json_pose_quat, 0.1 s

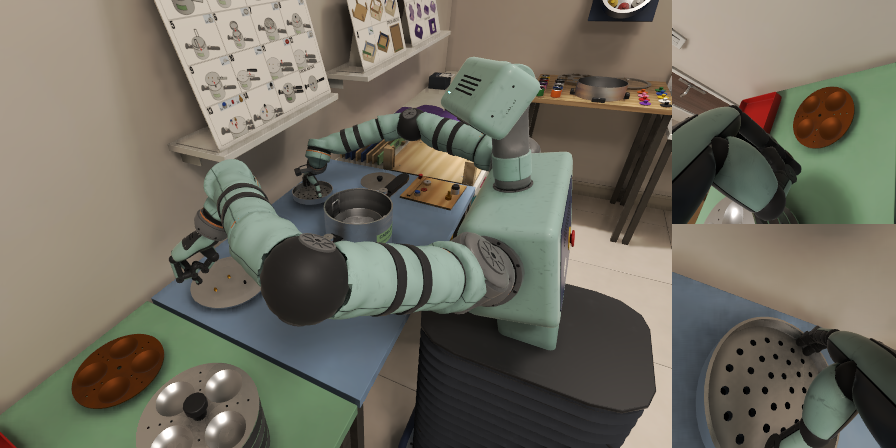R 719 -245 26, -8 7 -99, 78 -62 -11, 81, tips 1 -13 99, 19 108 92, 4 108 93. L 535 390 216, 0 0 -100, -64 -77 0, 0, tips 18 -37 68, 15 -40 104, 5 -37 63. Base. Camera 29 708 685, 44 -70 -56, -86 -50 -5
{"right": {"position": [0.719, -0.245, 0.026], "rotation": [0.048, -0.899, -0.435, 0.023], "gripper": 0.081, "thumb": [0.001, -0.013, 0.099], "index": [0.019, 0.108, 0.092], "middle": [0.004, 0.108, 0.093]}, "left": {"position": [0.535, 0.390, 0.216], "rotation": [0.000, -0.940, 0.342, 0.000], "gripper": 0.000, "thumb": [0.018, -0.037, 0.068], "index": [0.015, -0.040, 0.104], "middle": [0.005, -0.037, 0.063]}, "base": [0.000, 0.000, 0.000]}

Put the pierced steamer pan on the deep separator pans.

{"right": {"position": [0.718, -0.245, 0.043], "rotation": [0.050, -0.898, -0.436, 0.024], "thumb": [0.014, -0.051, 0.061], "index": [0.020, 0.121, 0.079], "middle": [0.006, 0.133, 0.071]}, "left": {"position": [0.534, 0.390, 0.217], "index": [0.014, -0.040, 0.104]}}
